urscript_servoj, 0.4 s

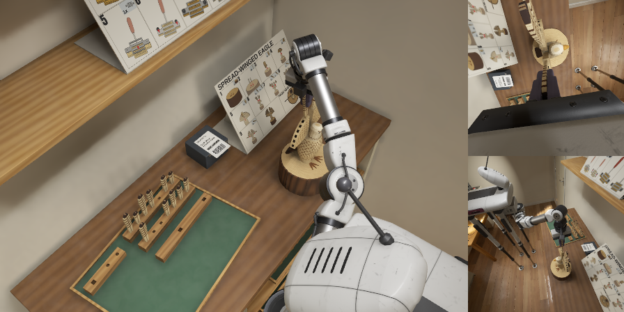R joints 82 111 -71 44 -97 111 -130, 567 -570 1243, 0 -19 -98, -100 -5 1, 6. Torso joints 671. Base. Camera 123 341 2209, 39 -49 -78, -79 -61 -1
servoj([1.4280, 1.9420, -1.2462, 0.7758, -1.6981, 1.9423, -2.2726])
rq_move(241)
set_torso([0.671])
set_base([0.000, 0.000, 0.0000])

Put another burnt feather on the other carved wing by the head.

servoj([1.4394, 1.9275, -1.2475, 0.7972, -1.6978, 1.9324, -2.2632])
rq_move(254)
set_base([0.000, 0.000, -0.0001])
